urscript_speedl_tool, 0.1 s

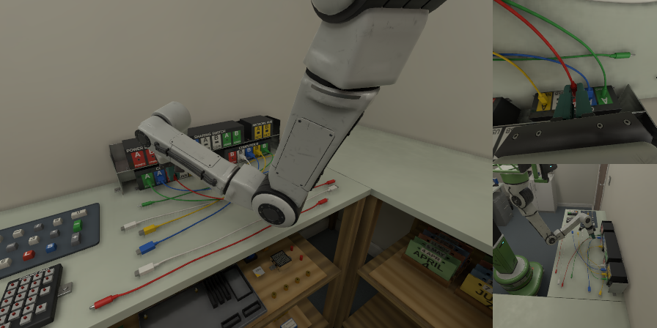R -249 351 641, -24 91 34, -81 0 -59, 11. Base. Camera 419, -1 45 89, 100 3 0

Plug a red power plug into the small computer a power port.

speedl(in_tool([-0.049, -0.016, 0.120, 0.06, -0.03, 0.20]), a=5)
rq_move(255)
set_base([0.000, 0.000, 0.00])
